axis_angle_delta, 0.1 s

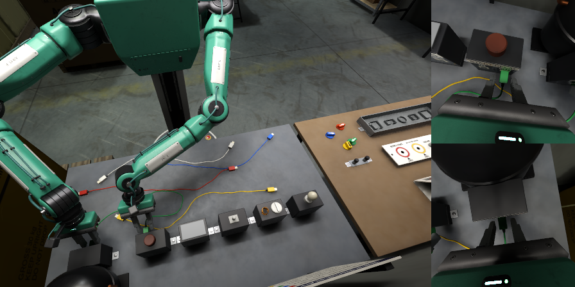R 693 -371 63, 39 -1 -92, -1 -100 0, 34. L 688 -184 60, 55 1 -84, 0 -100 -1, 34. Base. Camera 921 24 831, -56 14 -82, 25 97 -1

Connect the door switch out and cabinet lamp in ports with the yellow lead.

right position: -1.0 0.3 1.5; rotation: 0.03 -0.19 -0.98 2.6
left position: -0.9 1.2 1.6; rotation: -0.06 0.02 1.00 3.2
base: 0.0 0.0 0.0
